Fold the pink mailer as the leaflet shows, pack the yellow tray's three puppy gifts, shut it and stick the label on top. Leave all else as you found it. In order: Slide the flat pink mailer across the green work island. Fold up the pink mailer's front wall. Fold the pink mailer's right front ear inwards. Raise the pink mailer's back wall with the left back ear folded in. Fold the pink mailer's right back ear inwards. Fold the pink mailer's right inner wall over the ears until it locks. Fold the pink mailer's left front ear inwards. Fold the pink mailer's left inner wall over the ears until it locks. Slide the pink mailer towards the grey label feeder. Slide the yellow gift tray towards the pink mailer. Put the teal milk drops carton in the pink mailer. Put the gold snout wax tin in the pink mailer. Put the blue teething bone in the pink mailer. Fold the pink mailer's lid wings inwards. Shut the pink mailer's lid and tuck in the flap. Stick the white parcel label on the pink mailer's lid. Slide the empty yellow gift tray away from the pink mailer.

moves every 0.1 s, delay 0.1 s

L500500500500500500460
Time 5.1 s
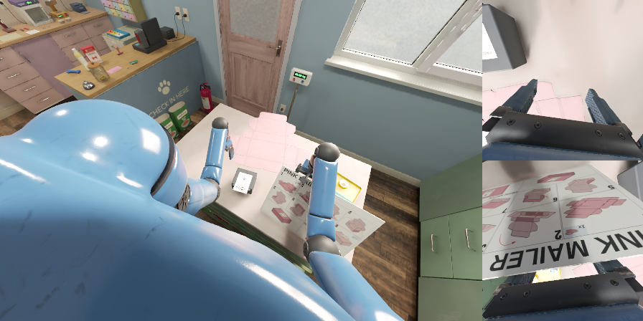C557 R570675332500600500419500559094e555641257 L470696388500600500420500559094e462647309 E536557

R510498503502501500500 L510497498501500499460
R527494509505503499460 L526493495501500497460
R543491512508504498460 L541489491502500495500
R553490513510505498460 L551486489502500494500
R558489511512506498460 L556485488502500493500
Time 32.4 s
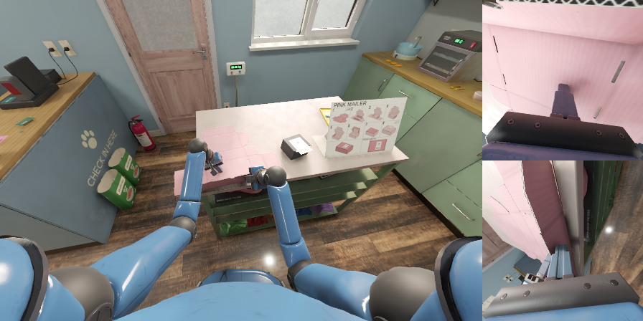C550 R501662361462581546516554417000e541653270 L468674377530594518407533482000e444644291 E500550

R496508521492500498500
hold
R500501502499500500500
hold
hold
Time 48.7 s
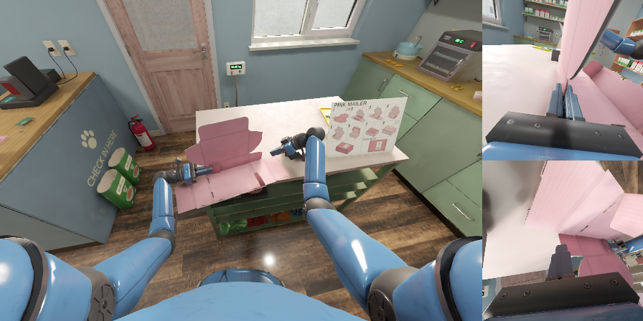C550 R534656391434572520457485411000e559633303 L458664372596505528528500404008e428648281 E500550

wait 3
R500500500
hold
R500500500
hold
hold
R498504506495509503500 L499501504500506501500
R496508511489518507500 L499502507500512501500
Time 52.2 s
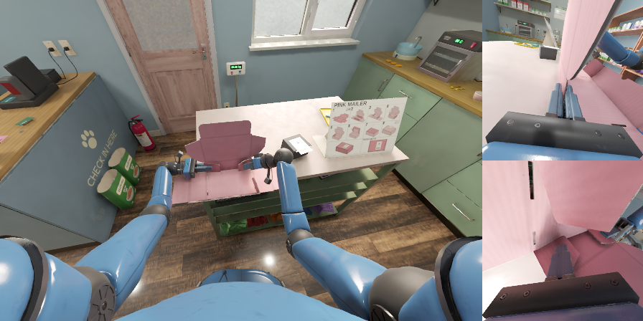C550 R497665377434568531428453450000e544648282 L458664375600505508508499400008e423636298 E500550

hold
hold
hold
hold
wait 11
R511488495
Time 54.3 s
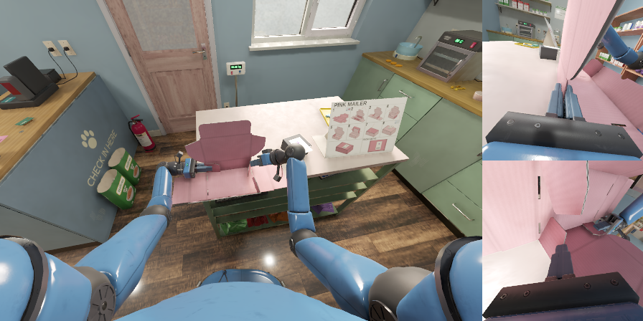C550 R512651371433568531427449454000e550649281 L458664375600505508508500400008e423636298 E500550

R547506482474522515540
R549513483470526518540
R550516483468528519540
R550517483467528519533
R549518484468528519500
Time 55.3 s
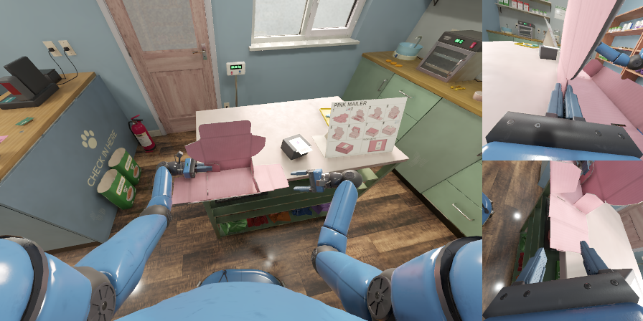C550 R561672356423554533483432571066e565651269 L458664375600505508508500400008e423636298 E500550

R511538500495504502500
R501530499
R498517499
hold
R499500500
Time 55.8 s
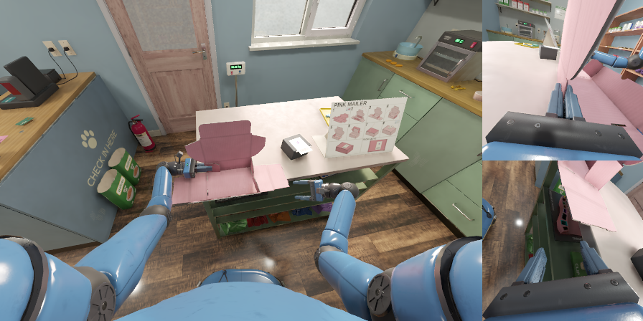C550 R565687355422554533489436576066e566651269 L458664375600505508508499400008e423636298 E500550

hold
hold
hold
R486498496498501500500
R473496493496502501500
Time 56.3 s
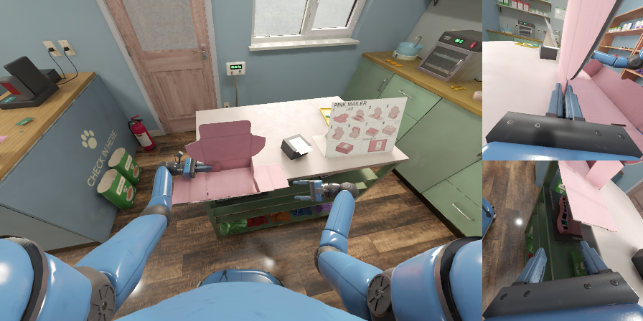C550 R562687355423554533489437577066e564652268 L458664375600505508508499400008e422636298 E500550

R472486493496503502500
R477474494496504502500
R482466495496504502500
R483463495496503502500
R477470493496504502500
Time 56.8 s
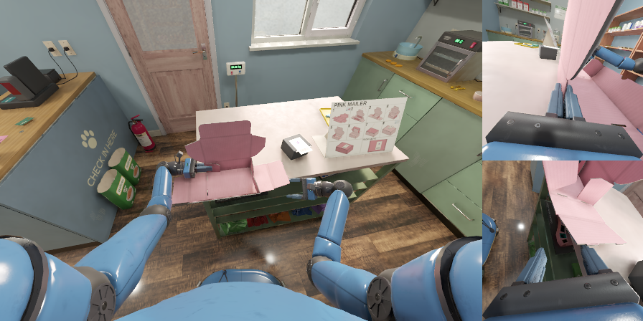C550 R550673351424555534496443582066e558654261 L458664375600505508508500400008e423636298 E500550

R468478492495505501500
R462485490493505501500
R457490488492505501500
R456492489491505501500
R459491490492506501500
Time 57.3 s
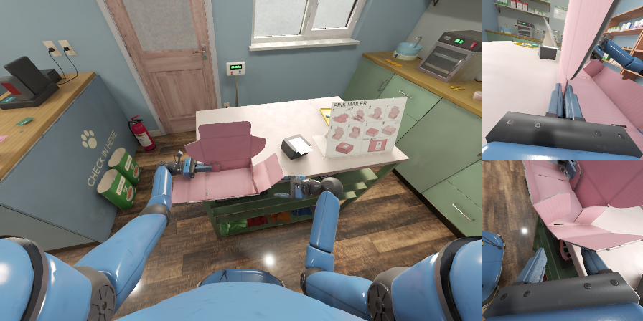C550 R530665346427558535507455589066e552656253 L458664375600505507508500400008e423636299 E500550

R467492492494506500500
R474492495495504500500
R479488509497502499500
R482486523499502496500
R483491523499503492500
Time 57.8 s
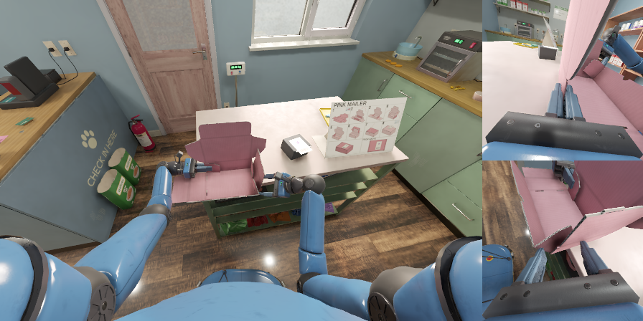C550 R517660347431563536513462591066e550657252 L458664375600505507507500400008e423636299 E500550

R484497517498505487500
R487501510501507477500
R491503506504508467500
R494503504507508463500
R496503504508505464500
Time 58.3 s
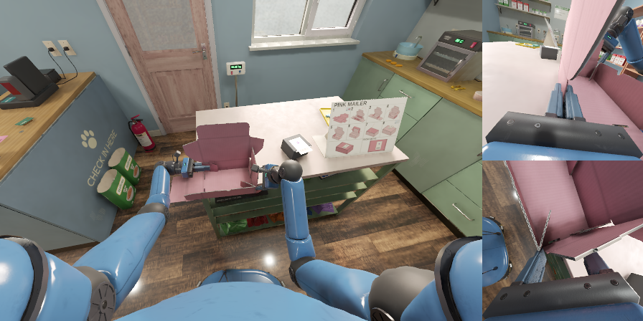C550 R514659352476587542501457590068e543654265 L455664376600505508508501400008e421635300 E500550

R501503503508488470500
R506505504504470476478
R509505509501461479500
R504505514499457478500
R489506519497453476500
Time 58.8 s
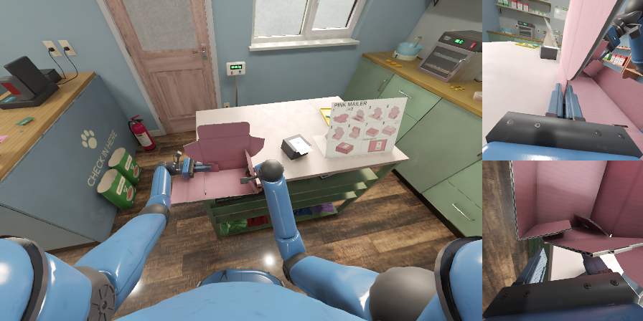C550 R517657355497588548447458574061e540654266 L456664376600505508508501400008e422635299 E500550

R477510521496451475500
R473517525497448475500
R475527527497449476500
R482538522497458483500
R502503500499510505500 L501503505499500500500
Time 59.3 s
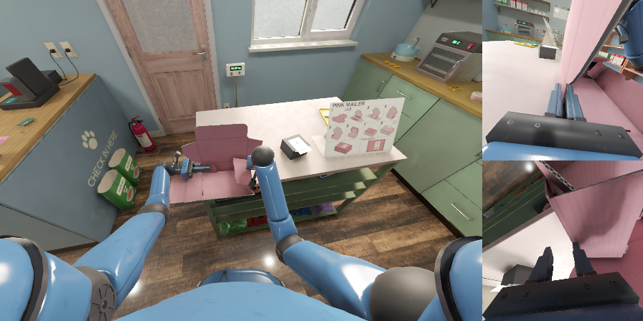C549 R511655370496589546400496498038e536649283 L455664377600506508508500400009e421635303 E500550

hold
R500506503500510503494
R500505500 L501501500501499501500
L500500499
hold
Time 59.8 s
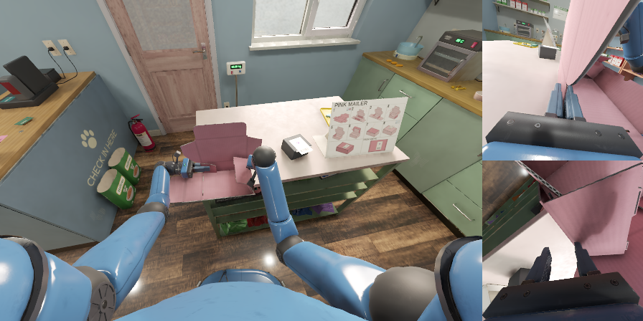C550 R512654366497588547403486520042e536649278 L455664375600505507507499400009e421634300 E500550

hold
hold
hold
hold
hold
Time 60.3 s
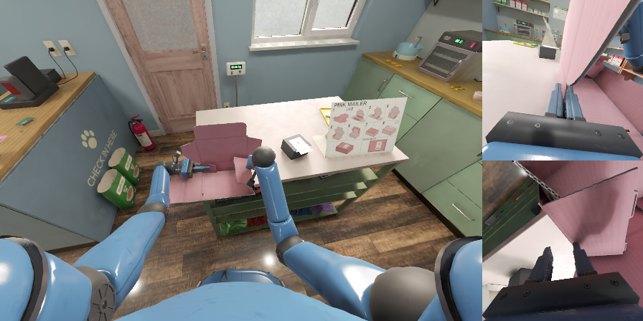C550 R512654366497588547403486520040e536649277 L455664375600505507507499400009e421634300 E500550

hold
R502507500496497511505
R501509501494495523500
R500509501496493529500
R496507500500493532500
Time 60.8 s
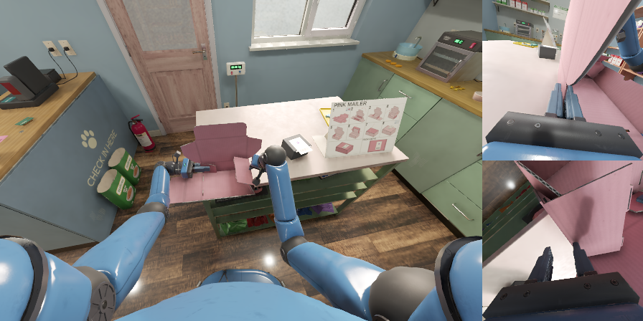C550 R512656366469586542410460515042e542650276 L455664375600505507507499400009e421634300 E500550

R491505497501494533500
R490504494500497533500
R497504489495503529500 L501501501
R507505486489507523503 L502501502
R512506485484509518500 L503501503501497501500
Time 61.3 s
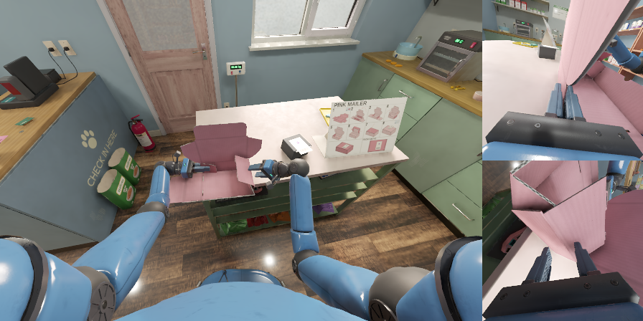C550 R510657362429559539445419520048e549654265 L456664375600505506506499400009e421634300 E500550

R513508485482510515506 L503501504501496501500
R514510486480511512500 L503501504500496500500
R516511486478512510509 L503500505500496500500
R521514485475514509500 L503500505501496500500
R525515483473518509500 L503501504501496500500
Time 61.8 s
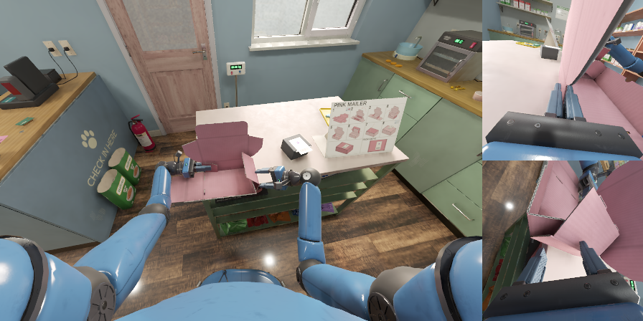C550 R518662354424555535473425561065e551655259 L457664377599505510510499400009e422635299 E500550

R523513479468522510500 L503502503501496501500
R517509479467523510500 L503502503
R510505487479515506500 L502501503
R504502496492505501503
hold
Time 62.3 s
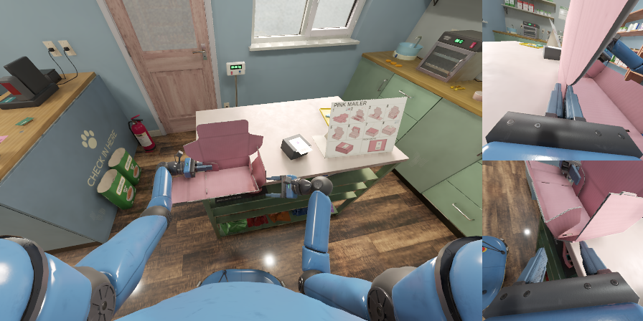C550 R526665347427559534506456590064e551656253 L458664377599506512512499401009e423637298 E500550

hold
hold
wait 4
R500501499
hold
hold
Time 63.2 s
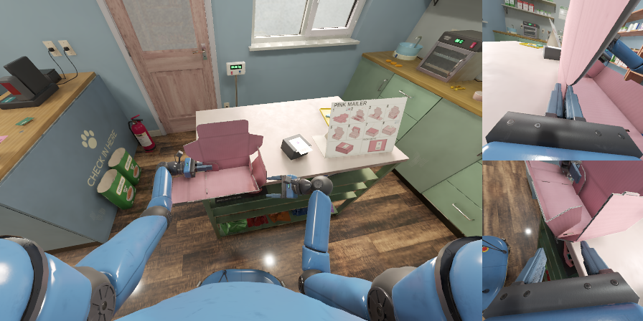C550 R526665347427559533505456590067e551656253 L458664377599506512512499401009e423637297 E500550

hold
R492499498498501500500
R484497497496502501500
R479497497495503500500
R479498499496502499500
R482497505497501498500 L501502502500499500500
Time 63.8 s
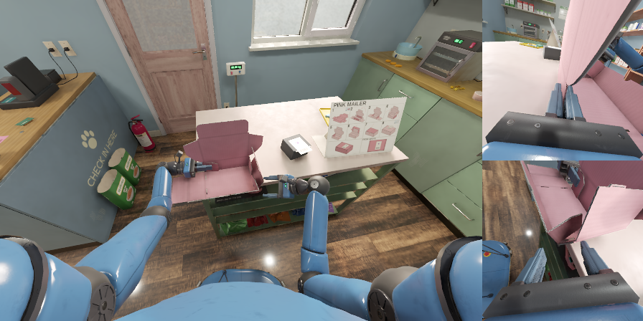C550 R520663346427560534509459591067e550657253 L457664378599506513513500401009e423637298 E500550

R486495512497501497500
R490492516 L501501502
R492492515499501497500
R489495514499503493500
R486498512498505486500
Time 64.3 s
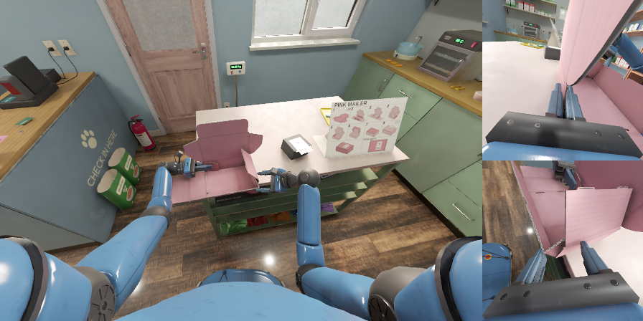C550 R514660352432565534509462592067e549655260 L458664378599505513513499401009e423637297 E500550

R490501507500507475500
R495504503503507467500
R498506501505507466500
R499507500506506468500
R499509499506504472500
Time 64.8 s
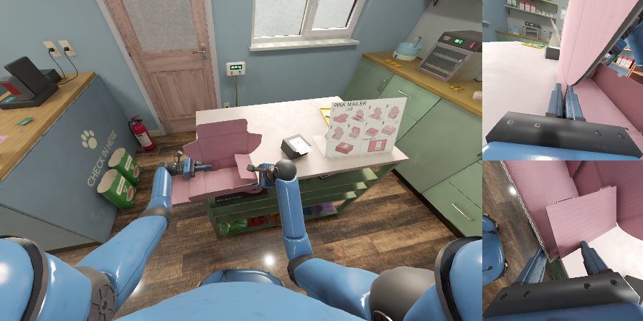C550 R512659355472585544502455589067e543654265 L457665378599506514514499401009e423637298 E500550

R499510499504502478500
R498510499501500487500
hold
hold
R497510498496497499500
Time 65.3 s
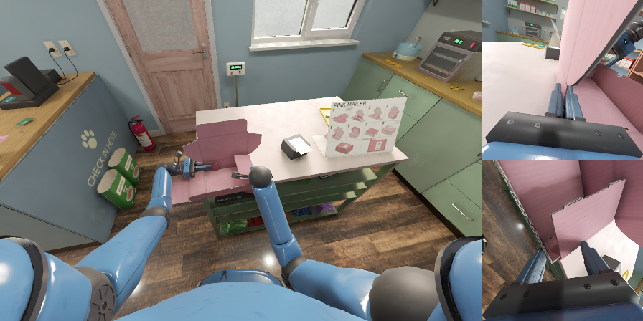C550 R512659355503584554494446584068e539654263 L457665378599505514514499401009e423637298 E500550

R498510499495496501500
R499508501492488512500
R502504502489480523500
R504503504491477525500
R506503507496477522500
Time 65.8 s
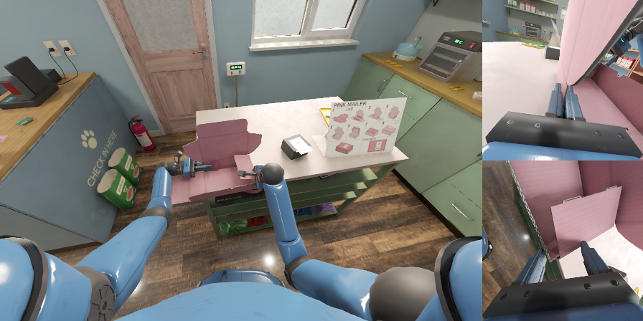C550 R513659355474585545489451586067e544654265 L457664378599506514514499401009e423637297 E500550

R504501507500482515500
R501499505502488505500
R497499503503492499500
R496499502503495496500
R496500501503497489500
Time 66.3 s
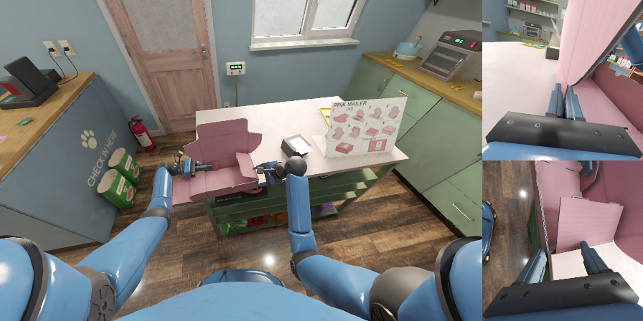C550 R513659357450579536476447582067e547654267 L458664378599506515515499401009e423637297 E500550

R497501500504500480500
R497502500506500475500
R496504499507497472500
R496506499506495474500 L501500499
R496507498505494478500
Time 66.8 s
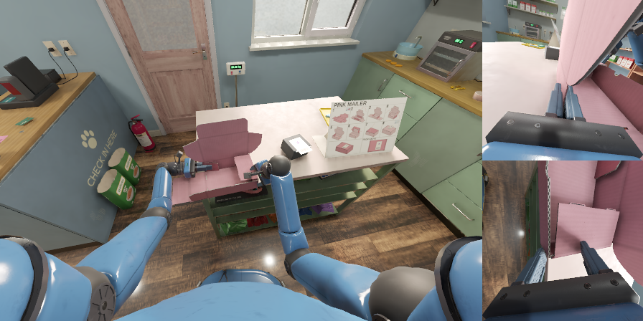C550 R512659358480588543455453576067e541653269 L458665378599505514514499401009e423637297 E500550

R496509498503492483500
R495512497500489486500
R496513497499491490500
R498511497498495495500
hold
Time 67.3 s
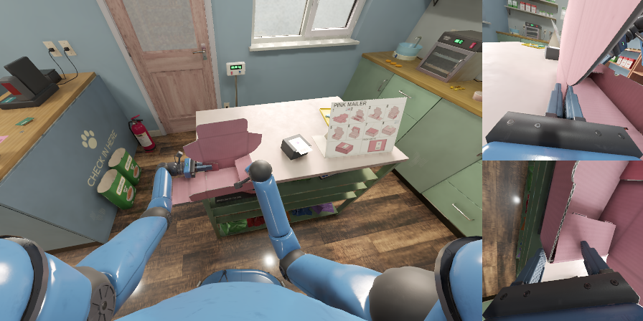C550 R510660358500587549434463565068e537653268 L457665378599505514514499401009e423637297 E500550

hold
R500510498
R501510499496495497500
R502510501496490495500
R503509503496488494496
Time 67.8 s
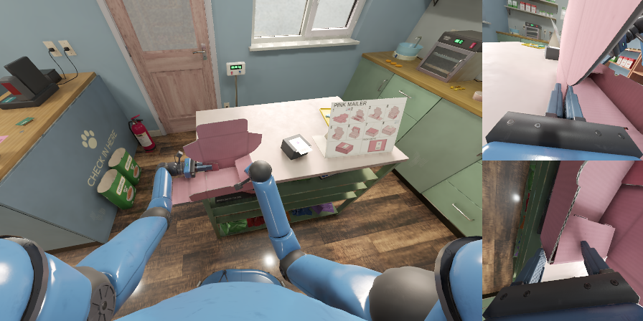C550 R510661358498587549429465561068e538653268 L458665378599505514515499401009e423637297 E500550

R503509504496487493500
R503509505497487493500
R502509506497487493500
R501510506497489493493
R501510506498490493500
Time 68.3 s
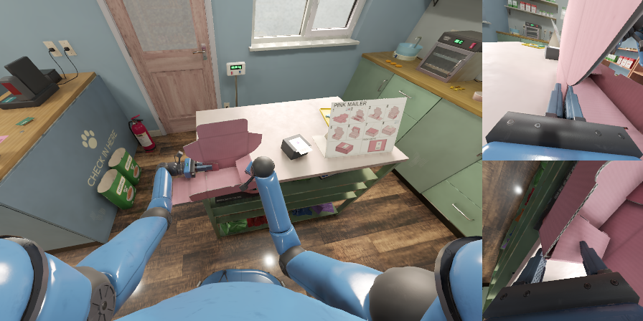C550 R511660360496589546414473544061e538652271 L458665378599506514515500401009e423637297 E500550

R501509506498490493494
R500509507498491494500
R500507507498492495500
R500504506499493495500
R499503506499493495495
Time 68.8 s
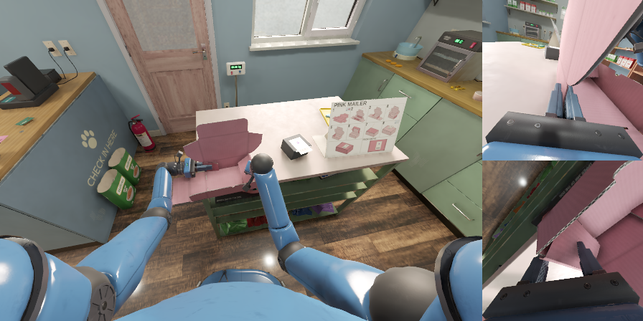C550 R510662363496590544406482529055e537651273 L458664378599506514514499401009e423637297 E500550

R499503506499493496500
R499502506500493497500
R499502506500493497497
R499503506499493496496
R499502506499493496500
